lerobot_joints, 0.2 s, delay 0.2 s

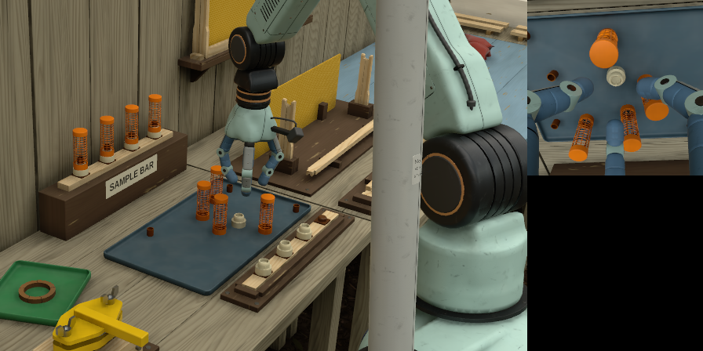R joints 7 29 105 1 38 -84, 471 -60 98, 0 0 -100, 23 97 0, 44, tips 0 -30 146, 26 15 147, -26 15 146. Torso joints 277. Base. Camera -594 898 776, 66 -62 -42, -66 -75 7
{"j1.pos": 6.9, "j2.pos": 29.5, "j3.pos": 104.8, "j4.pos": 1.3, "j5.pos": 38.1, "j6.pos": -84.5, "grip.pos": 31, "thumb_x.pos": 0.0, "thumb_y.pos": -30.2, "thumb_z.pos": 146.3, "index_x.pos": 25.8, "index_y.pos": 15.3, "index_z.pos": 146.5, "middle_x.pos": -26.1, "middle_y.pos": 15.0, "middle_z.pos": 146.2, "t1.pos": 277.2, "forward.pos": 0.0, "left.pos": 0.0, "turn_left.pos": 0.0}

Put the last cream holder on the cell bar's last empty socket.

{"j1.pos": 6.3, "j2.pos": 35.3, "j3.pos": 103.1, "j4.pos": 1.6, "j5.pos": 33.4, "j6.pos": -77.3, "grip.pos": 31, "thumb_x.pos": 0.0, "thumb_y.pos": -29.9, "thumb_z.pos": 146.4, "index_x.pos": 25.8, "index_y.pos": 15.2, "index_z.pos": 146.5, "middle_x.pos": -26.1, "middle_y.pos": 14.8, "middle_z.pos": 146.3, "t1.pos": 277.2, "forward.pos": -0.1, "left.pos": 0.1, "turn_left.pos": 0.0}
